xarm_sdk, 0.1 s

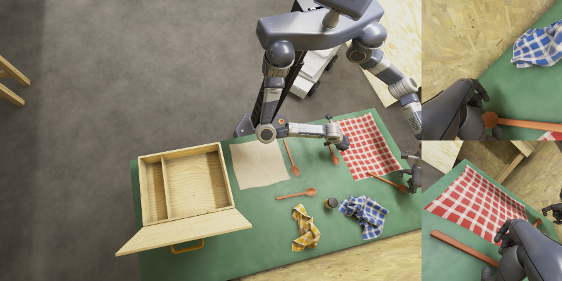R 403 107 897, 0 0 -100, 22 98 0, 30, tips 16 15 110, 16 77 108, 6 43 74, -10 40 66, -21 39 60. L 684 338 917, 4 0 -100, -98 19 -4, 31, tips 16 -15 110, 16 -77 108, 6 -44 74, -10 -40 66, -22 -39 60. Base. Camera 684 -659 2060, -38 9 -92, 25 97 0
right.set_servo_cartesian([403.4, 107.1, 897.1, 179.8, 0.2, 167.6])
right.set_gripper_position(268)
right.move_thumb(16.3, 14.7, 110.4)
right.move_index(16.0, 76.8, 108.0)
right.move_middle(6.0, 43.3, 74.0)
right.move_ring(-10.3, 40.0, 66.2)
right.move_little(-21.3, 39.2, 59.9)
left.set_servo_cartesian([683.8, 338.2, 917.5, -177.6, 0.2, -100.9])
left.set_gripper_position(271)
left.move_thumb(16.2, -14.8, 110.1)
left.move_index(15.9, -77.1, 108.3)
left.move_middle(6.2, -43.7, 73.9)
left.move_ring(-9.6, -40.1, 65.8)
left.move_little(-21.6, -38.5, 60.1)
base.move(0.0, 0.0, 0.0)

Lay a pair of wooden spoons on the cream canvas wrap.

right.set_servo_cartesian([404.1, 107.0, 896.0, 179.8, 0.2, 167.6])
right.set_gripper_position(150)
right.move_thumb(17.2, 25.1, 106.8)
right.move_index(17.4, 69.8, 108.0)
right.move_middle(6.1, 43.0, 74.4)
right.move_ring(-10.4, 40.1, 66.3)
right.move_little(-21.0, 39.3, 59.8)
left.set_servo_cartesian([681.6, 336.8, 914.0, -178.2, 0.2, -104.9])
left.set_gripper_position(152)
left.move_thumb(17.1, -25.3, 106.5)
left.move_index(16.5, -69.9, 107.9)
left.move_middle(6.2, -43.8, 73.9)
left.move_ring(-9.6, -40.2, 65.7)
left.move_little(-21.4, -38.7, 60.6)
base.move(0.0, -0.3, 0.0)
